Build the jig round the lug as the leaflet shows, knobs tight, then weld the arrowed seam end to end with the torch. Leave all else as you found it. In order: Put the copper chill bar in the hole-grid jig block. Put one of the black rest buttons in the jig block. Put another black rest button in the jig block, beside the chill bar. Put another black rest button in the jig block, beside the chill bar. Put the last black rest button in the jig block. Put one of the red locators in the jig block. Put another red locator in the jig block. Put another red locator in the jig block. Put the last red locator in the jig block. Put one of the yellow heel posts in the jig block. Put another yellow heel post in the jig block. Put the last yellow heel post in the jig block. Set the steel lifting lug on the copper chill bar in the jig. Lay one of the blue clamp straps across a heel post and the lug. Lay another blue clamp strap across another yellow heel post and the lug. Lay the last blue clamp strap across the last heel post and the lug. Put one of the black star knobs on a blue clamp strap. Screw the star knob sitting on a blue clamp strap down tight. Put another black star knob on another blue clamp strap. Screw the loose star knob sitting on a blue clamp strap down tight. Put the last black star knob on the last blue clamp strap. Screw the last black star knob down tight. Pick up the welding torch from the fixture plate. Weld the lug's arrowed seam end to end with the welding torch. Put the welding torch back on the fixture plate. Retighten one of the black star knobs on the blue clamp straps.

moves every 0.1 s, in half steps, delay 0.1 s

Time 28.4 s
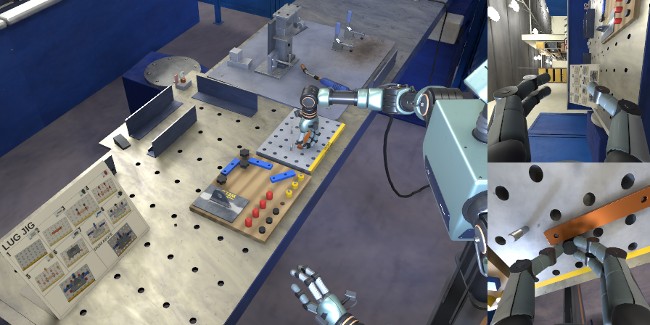C542 R555814622503600501578497563014t500484644i512515646m488514646e627742595 L526757420436498577495600498055t500537645i512465646m488465646e640759354

R502508498
R502508498
Ri500484493
hold
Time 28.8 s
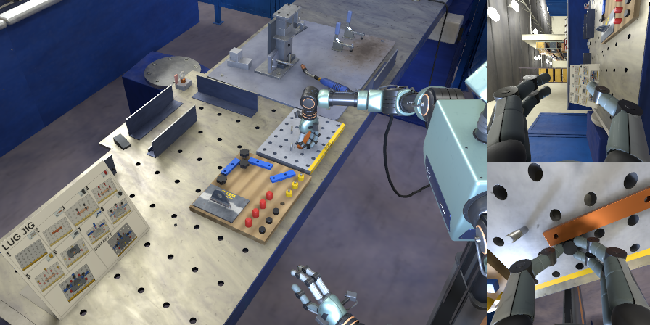C542 R555814622502600501578497563013t500484644i512516646m488514646e627743594 L526757420436498577495600498055t500537645i512465646m488465646e640759355

hold
R504506499498494500500t500513494i500487495m500490496
R504506499498488500500t500505499i500495499m500496499
R506504499498486500500t500499500i500501500m500501500
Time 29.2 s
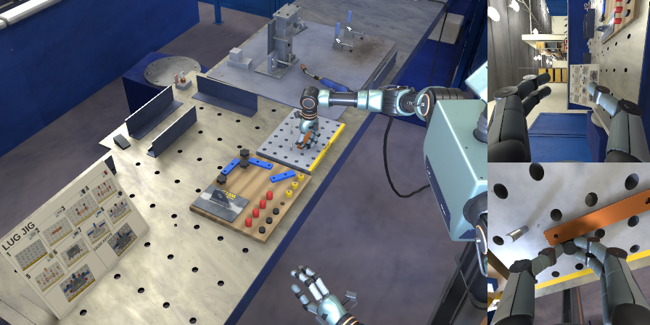C542 R555814622502600501575498566014t500484644i512516646m488514646e627743595 L526757420436498577495600498055t500537645i512465646m488465646e640759355

R507500497498486500500t500498500i500502500m500502500
R507484497t500497500i500503500m500503500
R502464492500496500500t500496500i500504500m500504500
R489450465500496500500m500504500
